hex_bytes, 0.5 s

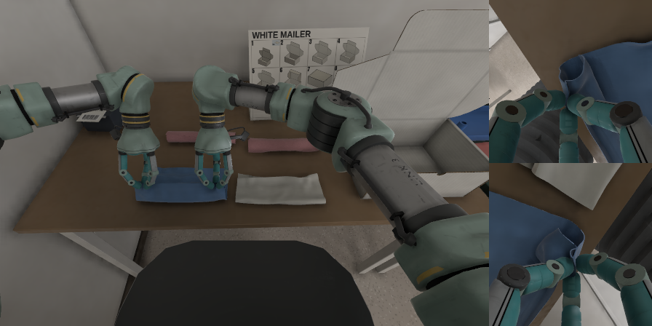R -76 471 325, 0 87 -49, 0 -49 -87, 5, tips 0 -5 144, 10 8 147, -11 7 147. L -267 471 324, -6 87 -49, -3 49 87, 4, tips 0 5 145, 11 -8 147, -10 -8 147. Base. Head 0 50. Camera 534, 0 77 64, 100 0 0

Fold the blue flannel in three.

7FB6F97A986B801800FFF8008008008008008008008008007FD90E7A37977F37F7FFF800800800800800800800800800800800800800800
